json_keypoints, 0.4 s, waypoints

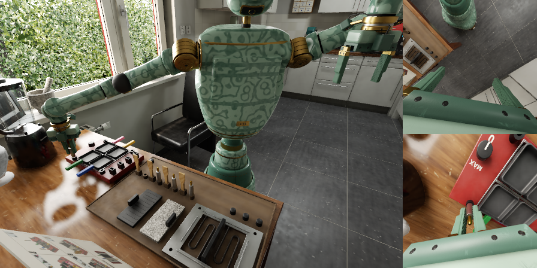R 105 -785 80, -1 0 -100, -15 99 0, 15. L 404 232 454, 0 0 -100, 0 100 0, 110. Base. Camera 925 -272 595, -87 9 -49, 11 99 0
{"right": {"points": [105.6, -784.7, 199.8, 107.6, -802.0, 79.7, 102.2, -767.3, 79.8]}, "left": {"points": [404.1, 232.2, 573.8, 404.3, 296.7, 453.5, 404.4, 166.7, 454.0]}, "base": [0.0, 0.0, 0.000]}

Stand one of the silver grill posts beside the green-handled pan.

{"right": {"points": [105.4, -784.0, 199.6, 106.3, -794.1, 79.7, 103.2, -774.1, 79.6]}, "left": {"points": [403.9, 232.7, 573.8, 404.2, 297.2, 453.6, 404.3, 167.2, 454.1]}}
